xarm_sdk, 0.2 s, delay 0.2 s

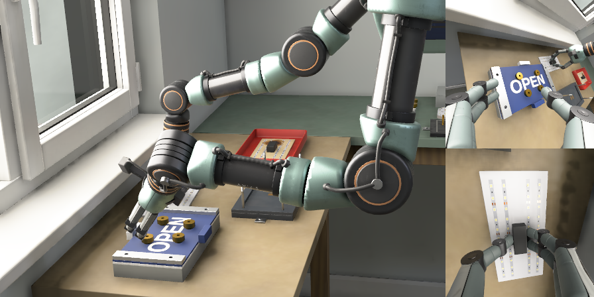R 624 -236 25, 13 1 -99, 99 7 13, 20, tips 0 -19 146, 12 18 147, -12 19 147. L 526 148 142, 45 -61 -66, -34 -79 50, 70, tips 0 44 146, 12 -43 146, -12 -43 147. Base. Camera 41 1328 664, 26 -91 -31, -96 -26 -5
right.set_servo_cartesian([624.4, -235.5, 25.3, 172.5, -0.2, 94.2])
right.set_gripper_position(135)
right.move_thumb(0.0, -18.6, 145.5)
right.move_index(11.5, 18.2, 147.0)
right.move_middle(-11.5, 18.6, 146.7)
left.set_servo_cartesian([526.4, 147.6, 141.9, 142.5, -34.2, -0.1])
left.set_gripper_position(471)
left.move_thumb(0.0, 44.3, 145.7)
left.move_index(11.5, -42.5, 146.4)
left.move_middle(-11.5, -42.6, 146.8)
base.move(0.0, 0.0, 0.0)

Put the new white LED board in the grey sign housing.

right.set_servo_cartesian([623.8, -235.8, 30.9, 172.7, -0.2, 94.0])
right.set_gripper_position(9)
right.move_thumb(0.0, 5.5, 132.9)
right.move_index(11.5, -4.2, 137.6)
right.move_middle(-11.5, -3.1, 138.3)
left.set_servo_cartesian([527.1, 147.3, 141.6, 142.5, -34.2, -0.1])
left.move_thumb(0.0, 44.5, 145.4)
left.move_index(11.5, -42.1, 146.4)
left.move_middle(-11.5, -43.0, 146.8)
base.move(0.0, -0.1, 0.0)
